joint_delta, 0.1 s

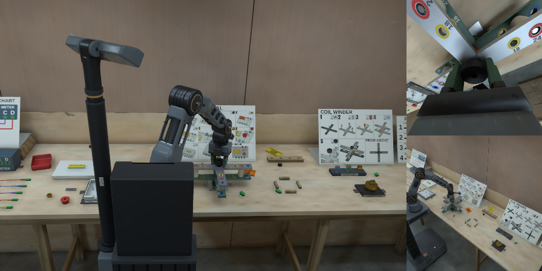R joints 36 22 110 0 47 168, 404 -249 131, 0 0 -100, -41 -91 0, 45. Torso joints 499. Base. Camera -999 -83 978, 89 -5 -45, -4 -100 4

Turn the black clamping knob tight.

R500500500500500505515 B500500500
